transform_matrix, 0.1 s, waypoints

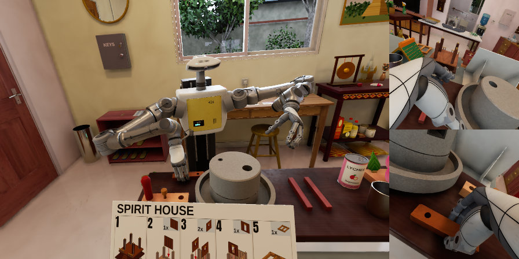R 473 -186 21, 2 16 -99, 99 -15 0, 31, tips 14 24 134, 25 72 136, 6 71 135, -11 71 132. L 581 198 214, 15 -76 -63, -98 -19 0, 104, tips 9 11 133, 25 -111 135, 6 -112 135, -11 -113 131. Base. Camera 1190 -240 570, -90 14 -41, 19 98 -7
right matrix: 0.148 0.989 0.023 0.473 0.976 -0.150 0.155 -0.186 0.157 0.000 -0.988 0.021; gripper: 0.031; thumb: 0.014 0.024 0.134; index: 0.025 0.072 0.136; middle: 0.006 0.071 0.135; ring: -0.011 0.071 0.132
left matrix: 0.122 -0.981 0.151 0.581 -0.616 -0.194 -0.764 0.198 0.778 0.001 -0.628 0.214; gripper: 0.104; thumb: 0.009 0.011 0.133; index: 0.025 -0.111 0.135; middle: 0.006 -0.112 0.135; ring: -0.011 -0.113 0.131
base: 0.000 0.000 0.000

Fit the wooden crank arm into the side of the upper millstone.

right matrix: 0.285 0.958 0.044 0.473 0.946 -0.288 0.151 -0.186 0.157 -0.002 -0.988 0.061; gripper: 0.012; thumb: 0.017 0.054 0.125; index: 0.023 0.054 0.130; middle: 0.006 0.064 0.133; ring: -0.011 0.066 0.131
left matrix: 0.127 -0.980 0.154 0.580 -0.617 -0.200 -0.761 0.198 0.776 0.001 -0.630 0.214; thumb: 0.008 0.010 0.133; index: 0.024 -0.114 0.134; middle: 0.006 -0.112 0.136
